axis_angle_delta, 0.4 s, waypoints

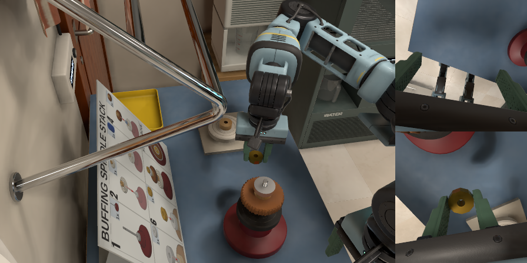R 381 -328 117, 0 0 -100, 90 -44 0, 35. L 428 58 276, 0 0 -100, 0 -100 0, 110. Base. Camera 730 188 828, -25 -65 -72, -94 34 2

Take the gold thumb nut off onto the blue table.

right position: -1.0 -2.2 -7.0; rotation: -0.01 0.01 -1.00 15.9; gripper: 0.0
left position: 0.0 0.0 0.0
